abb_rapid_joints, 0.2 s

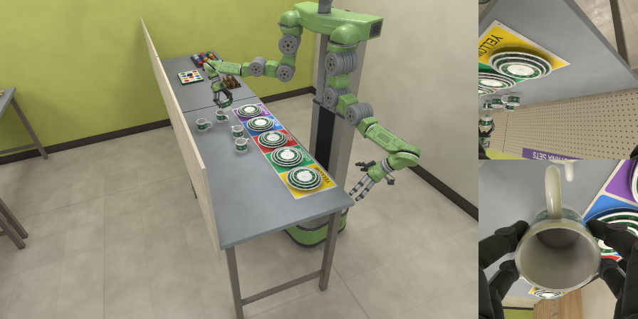R joints 47 6 78 10 128 155 -121, 400 -454 985, -9 41 -91, -98 -21 0, 52, tips 19 -34 146, 18 34 147, -18 34 146, -18 -34 146. L joints 81 1 72 18 139 165 -109, 259 540 974, 41 -53 -74, 79 61 0, 126, tips 19 101 127, 18 -102 129, -18 -102 128, -18 102 129. Torso joints 788. Base. Camera 1136 1214 1919, -34 -71 -61, -87 48 -7
T_ROB_R: MoveAbsJ [46.7,6.0,78.0,10.4,128.1,155.0,-121.3], vmax, fine, tool0;
T_ROB_R: g_MoveTo 52.0;
T_ROB_R: Set_thumb [18.9,-34.2,146.4];
T_ROB_R: Set_index [18.4,33.9,146.5];
T_ROB_R: Set_middle [-18.4,33.6,146.4];
T_ROB_R: Set_ring [-18.4,-33.7,146.4];
T_ROB_L: MoveAbsJ [81.2,1.2,71.6,18.4,138.8,164.7,-109.3], vmax, fine, tool0;
T_ROB_L: g_MoveTo 126.1;
T_ROB_L: Set_thumb [18.5,101.2,127.0];
T_ROB_L: Set_index [18.4,-102.1,128.6];
T_ROB_L: Set_middle [-18.4,-102.4,128.4];
T_ROB_L: Set_ring [-18.4,102.1,128.7];
Set_torso [787.6];
Set_base [0.0,0.0,0.0];

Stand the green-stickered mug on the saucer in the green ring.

T_ROB_R: MoveAbsJ [45.1,2.3,80.6,12.6,127.9,155.4,-119.3], vmax, fine, tool0;
T_ROB_R: g_MoveTo 37.1;
T_ROB_R: Set_thumb [18.6,-19.2,142.8];
T_ROB_R: Set_index [18.4,10.3,140.7];
T_ROB_R: Set_middle [-18.4,11.4,140.8];
T_ROB_R: Set_ring [-18.4,-10.6,140.7];
T_ROB_L: MoveAbsJ [81.3,1.4,71.4,18.4,138.9,164.7,-109.3], vmax, fine, tool0;
T_ROB_L: Set_thumb [18.5,101.4,126.8];
T_ROB_L: Set_index [18.4,-102.1,127.9];
T_ROB_L: Set_middle [-18.4,-102.2,127.9];
T_ROB_L: Set_ring [-18.4,102.7,128.1];
